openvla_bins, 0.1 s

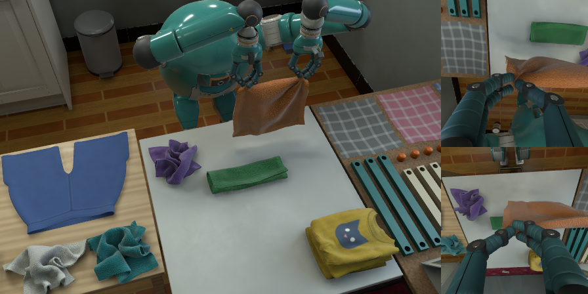R 76 -200 1288, 0 66 75, 96 -21 18, 0, tips 0 -6 144, 12 4 144, -12 9 146. L 260 -234 1330, -1 66 75, -96 21 -19, 0, tips 0 8 143, 12 -8 145, -12 -8 146. Base. Camera 1993, 2 -61 -79

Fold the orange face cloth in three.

131 123 133 128 128 128 0 128 128 128 128 128 128 128 128 128 132 123 133 128 128 128 0 128 128 128 128 128 128 128 128 128 128 128 128
